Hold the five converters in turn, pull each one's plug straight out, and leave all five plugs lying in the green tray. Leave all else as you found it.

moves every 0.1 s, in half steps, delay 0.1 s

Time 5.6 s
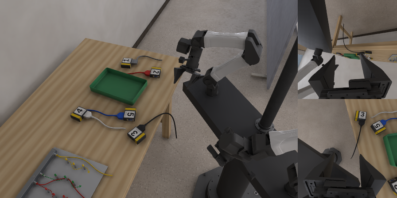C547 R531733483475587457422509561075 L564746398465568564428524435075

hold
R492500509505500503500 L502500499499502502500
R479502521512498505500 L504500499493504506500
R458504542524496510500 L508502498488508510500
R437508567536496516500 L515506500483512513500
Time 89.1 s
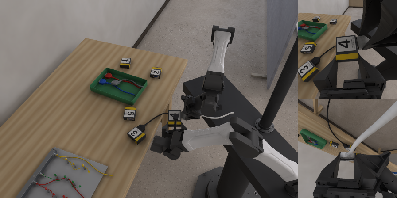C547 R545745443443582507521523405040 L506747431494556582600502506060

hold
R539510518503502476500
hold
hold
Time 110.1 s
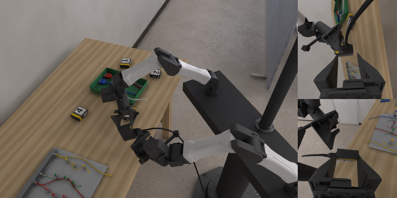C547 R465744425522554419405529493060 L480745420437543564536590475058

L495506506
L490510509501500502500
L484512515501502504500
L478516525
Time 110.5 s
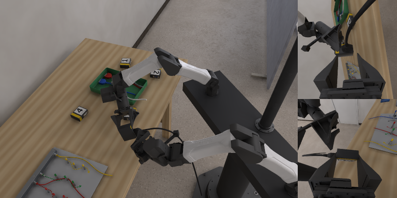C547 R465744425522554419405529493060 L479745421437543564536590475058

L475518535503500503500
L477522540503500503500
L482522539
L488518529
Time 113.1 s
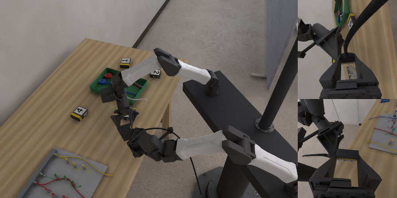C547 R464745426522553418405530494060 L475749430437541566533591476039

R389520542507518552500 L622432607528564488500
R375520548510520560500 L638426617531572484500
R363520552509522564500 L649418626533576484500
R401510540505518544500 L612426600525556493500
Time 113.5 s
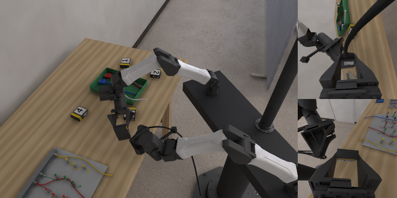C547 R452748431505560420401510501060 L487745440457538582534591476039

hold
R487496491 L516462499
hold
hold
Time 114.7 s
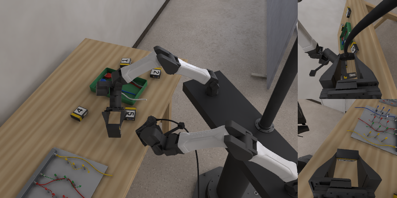C547 R451751431495575434400493499060 L490744437462537585542588480039

R520464484561482549500 L462500401500468473500
R517470488567480549500 L463498396500466473500
R515478493568480546500 L466496400503466474500
R519488501572482543500 L468494401505468475500
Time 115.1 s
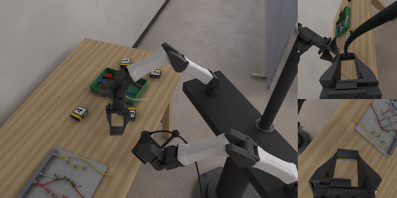C547 R455751430478593471407470478060 L483747418453546575561579491039

R523490501575482540500 L468490401505468475500
R538490501577480533500 L469484403506468477500
R553492503577478527500 L468476407507466481500
R571504506579476518500 L463464413509466487500
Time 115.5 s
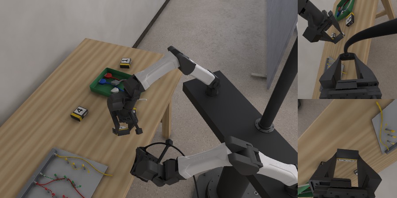C547 R462755432460590518418473449060 L478750400446552566574567508039

R580516509579474512500 L461458418509468489500
R574534515573472507500 L457464427509468489500
R561562521564474506500 L454470437512468490500
R536582523545482503500 L459480460511474495500
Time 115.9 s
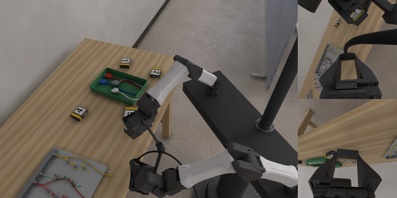C547 R477760434449572548430498429060 L471747387438554557576558527039

R508580520 L468492483508482498500
R491554517 L478504490
R489528512505500503500 L486512496502494499500
R494514508
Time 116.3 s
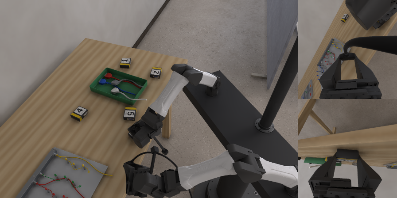C547 R478771436447567552432504427060 L467744385434552554574557535039

R497514509504500501515
R500516508504500499500
R503518510
R503516510 L496510501
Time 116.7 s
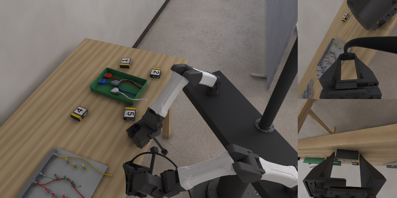C547 R478772436447567552432503427075 L467744384434552554574557535039

R503514510503500497500
hold
R502514508
hold
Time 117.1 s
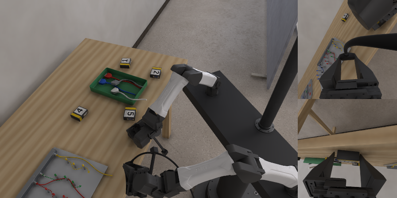C547 R478772437447567552432504427075 L467745384434552554574557535039

R502512506
hold
hold
hold
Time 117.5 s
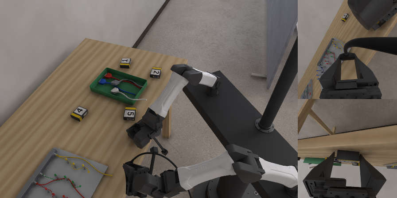C547 R478772437447567552432504427075 L467745384434552554574557535039

hold
R501484496500500500500
R502454487496500501500
R506420477492500500500
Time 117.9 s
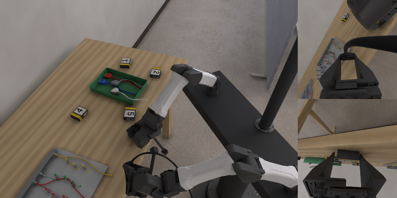C547 R478770436447567553432505427075 L467745384434552554574557535039

R512396465484500501500
R500390446460496499500
R486400433438492496500
R474416420423486494500
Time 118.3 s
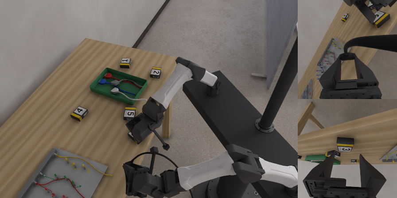C547 R478754428449578536434490426075 L467745384434552554574557535039

R469430417419484493500
R473444418419484489500
R483450417420484484461
R494450416420486476500
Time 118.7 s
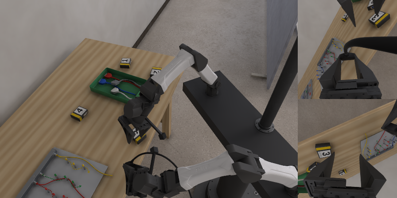C547 R473744411455588484439456434062 L467745385434552554574557535039

R502448422422486469500
R507440433424486464500
R511440438426484464500
R510458428438484467500
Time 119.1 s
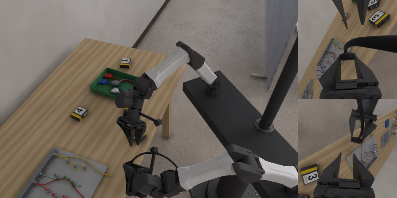C547 R476732397478575438433442454036 L467745384434552554574557535039

R508486416453484475500
R497518420473492485500
R494538433
R498532451
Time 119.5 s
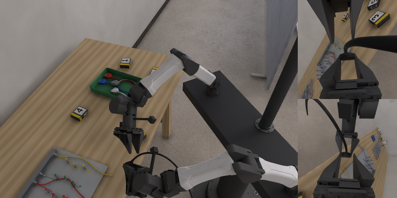C547 R476733383490562422429441462036 L466745385434552554574557535039

R498520467498500501500
R499510482
R497508489500500500464
R498508492500500500500
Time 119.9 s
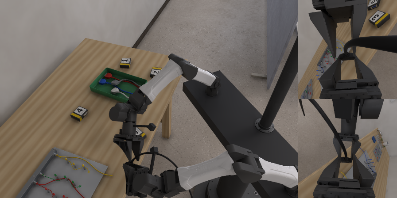C547 R476734379491561421429440463025 L467745385434552554574557535039

hold
hold
hold
hold
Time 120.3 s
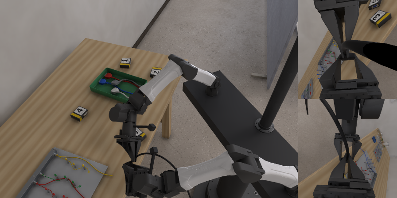C547 R476735379491561421429441462005 L466745384433552554574557536039

hold
hold
hold
hold
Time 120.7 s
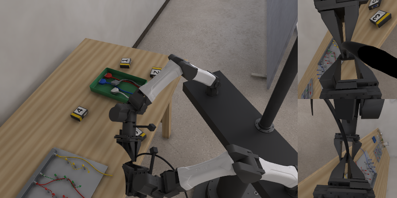C547 R476735379491561421429441462005 L466745384433552554574557536039

hold
hold
hold
hold
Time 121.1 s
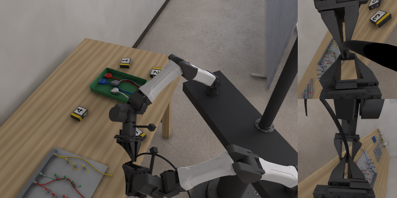C547 R476735379491561421429441462005 L466745384433552554574557536039

hold
hold
hold
hold
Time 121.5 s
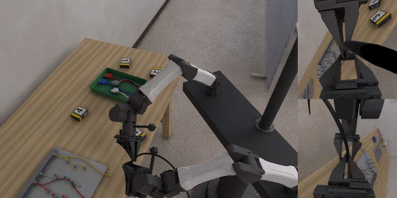C547 R476735379491561421429441462005 L466745384433552554574557536039

hold
hold
hold
hold
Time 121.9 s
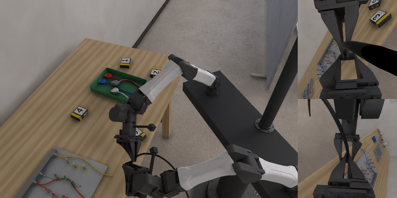C547 R476735379491561421429441462005 L466745384433552554574557536039

hold
hold
hold
hold
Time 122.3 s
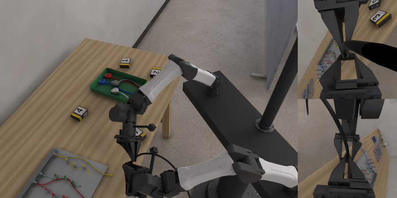C547 R476735379491561421429441462005 L466745384433552554574557536039

hold
hold
hold
hold
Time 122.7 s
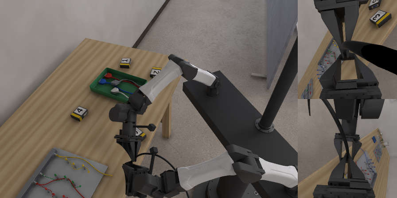C547 R476735379491561421429441462005 L466745384433552554574557536039

hold
L502514506499500498525
L504518505499500496500
hold
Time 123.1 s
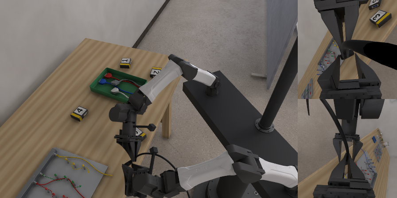C547 R476735379491561421429441462005 L466745384433552553574557536064

L504518505501500496500
hold
hold
hold
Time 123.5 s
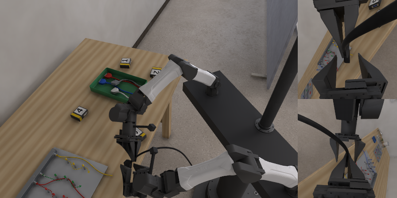C547 R476735379491561421429441462005 L466745384433552553574557536064

hold
hold
hold
hold
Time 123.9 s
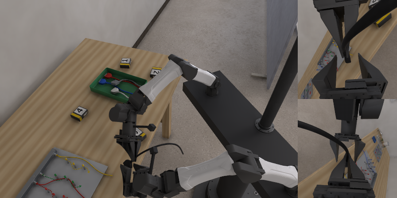C547 R476735379491561421429441462005 L466745384434552553574557536064

R489508503 L516506497
R482508516499500502500 L526496488501502496500
R475508547504498507500 L535484485
R468510589512498511500 L535464477
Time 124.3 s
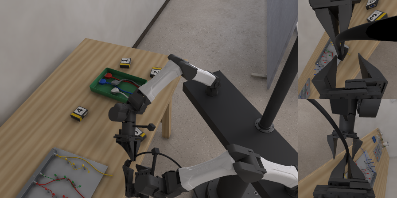C547 R474735382490562422431439461005 L470747383436554554576555536064

R466506631520498517500 L530456476501502504500
R466488652521496523500 L520458482
R471470659521494529500 L513468488
R476464656522494531500 L512478492
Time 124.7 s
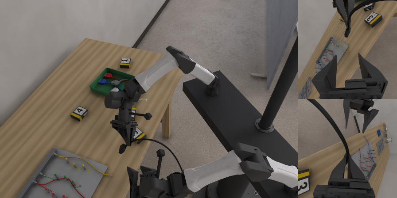C547 R467739409483572432439438450006 L474742379435554554575555535064

R479472653525494528500 L511484495
R477482651527494527500
R470490651528496525500 L507484496
R465494655530498524500 L507484496499500502500
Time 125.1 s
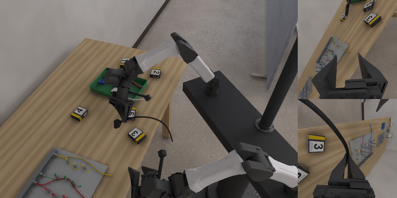C547 R461737439472578445453439437005 L475742379436554554576555535064

R452486654531500528500
R441476651530502531500 L503484495
R437480651532504530500 L503484495499500502500
R439492652535504527500
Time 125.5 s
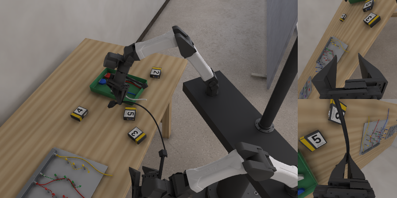C547 R450738472456583466463449423006 L476742379436554554576555535064

R446508652540504521500 L505484494
R446518652543502518500 L505484494500500500500
R444530653550500514500 L505486494
R445544650555500509500 L505484494
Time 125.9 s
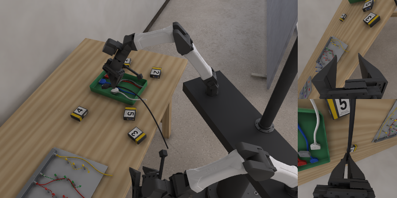C547 R442740497447584488467467412006 L476743378437555554577554535064

R450562638557498504500 L504480493
R453582621557496502500 L508480491
R456604590546496499500 L510478491
R463614559529498498500 L510478493
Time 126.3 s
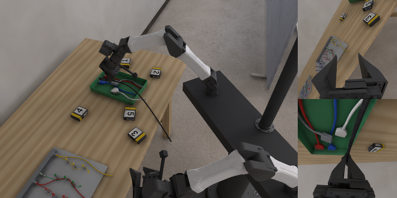C547 R434756519447583517470500405005 L477742377436555554576554535064

R476606532514498498500 L509478495501500504500
R483588520 L508480498
R489562514
R495542510502502499500 L503480497501502504500
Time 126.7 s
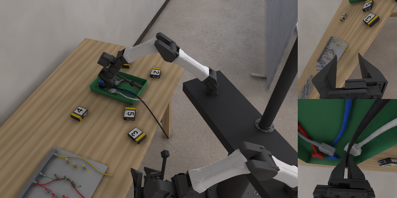C547 R430771523447582521471505404005 L477741377436554554576555535064

hold
R504528507501502496519
R506528507
R508528506
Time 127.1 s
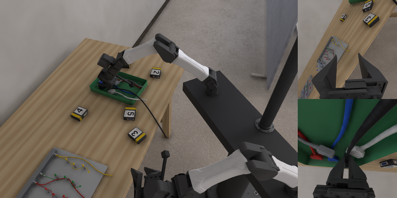C547 R430772523447582521471506405024 L478741377436554554576555535064

hold
hold
hold
hold
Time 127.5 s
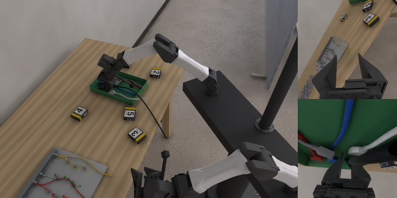C547 R430773523447582521471506405024 L478741377436554554576555535064

hold
R509500503 L501478498499500504511
R511472503 L499476498
R516436499501502498500 L499476498
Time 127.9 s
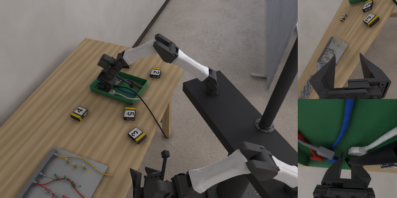C547 R431772523448583521471506405024 L478740377436554554576555535075

R518400490501502502500
R530372468499506504500
R545368441499508504500
R561382419501510502500
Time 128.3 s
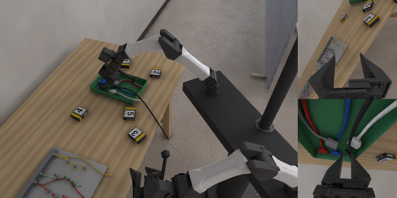C547 R437754517450583522468506406024 L478740377436554554576555535075

R575402410501512498500
R589420413501514498500
R599426420503516497540
R608426428504516499540
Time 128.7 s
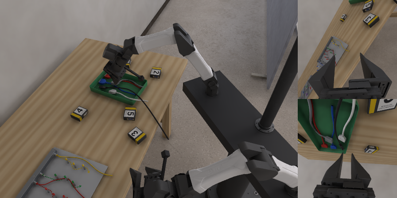C547 R452738500452584527460506409033 L478740377436554554576555535075

R610424434505516503540
R616426442506514505520
R621432451506514507500
R629438463507514510500
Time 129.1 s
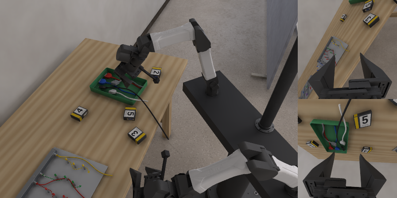C547 R473724487453582534451508413075 L478740377436554554576555535075

R630446475508514512500
R622454490508512512500
R606464499508510512500
R576476504507508508500
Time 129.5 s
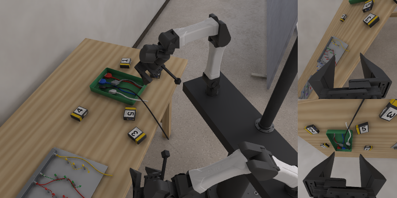C547 R495715483449576540444506417075 L478740377436554554576555535075

R554486507504506507500
R529492506
hold
hold
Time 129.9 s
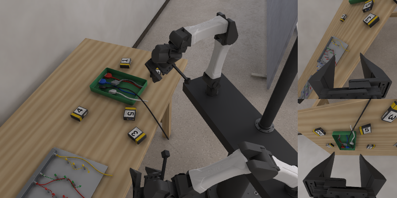C547 R502714484448574543442506419075 L478740377436554554576555535075

hold
hold
hold
hold
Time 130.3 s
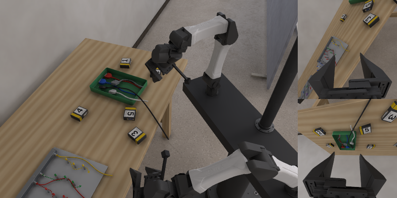C547 R502714484448574543442506419075 L478740377436554554576555535075

hold
hold
hold
